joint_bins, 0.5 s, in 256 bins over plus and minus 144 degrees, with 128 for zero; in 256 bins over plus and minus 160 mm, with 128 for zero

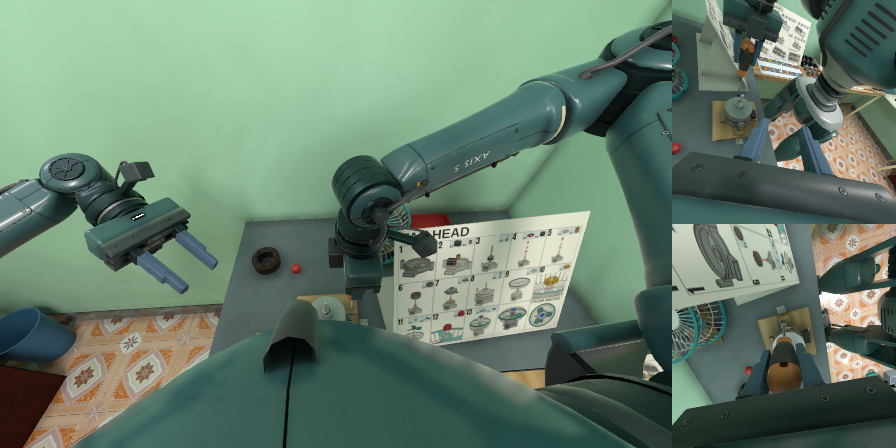R joints 107 28 -107 131 -84 74 16, 290 -73 1006, -1 -2 -100, -100 10 0, 33. L joints 56 63 -57 109 138 -91 -67, 308 175 1072, -55 -69 -48, -83 50 24, 42. Torso joints 446. Base. Head -8 48. Camera 107 -11 1372, 66 -9 -74, -14 -99 0

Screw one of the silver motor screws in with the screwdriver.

126 128 129 129 126 129 72 1 128 128 128 128 128 128 128 98 128 128 128 128 128 128
